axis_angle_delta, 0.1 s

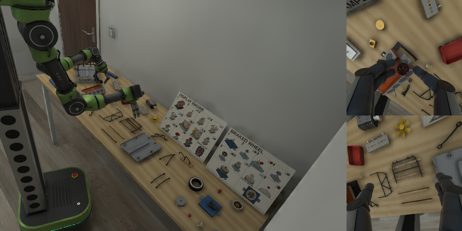R 545 -4 188, 17 22 -96, 15 -97 -20, 126, tips 0 -75 146, 12 74 147, -12 74 147. L 422 403 159, -1 8 -100, 85 -53 -5, 36, tips 0 27 145, 12 -26 147, -12 -26 147. Base. Camera 136 -1257 1153, 40 69 -60, 91 -39 16

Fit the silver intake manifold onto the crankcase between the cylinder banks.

right position: 0.0 0.0 0.0; index: 0.0 0.0 0.0; middle: 0.0 0.0 0.0
left position: 0.0 0.0 1.3; gripper: 3.6; thumb: 0.0 0.0 0.0; index: 0.0 0.0 0.0; middle: 0.0 0.0 0.0
base: 0.0 0.0 0.0
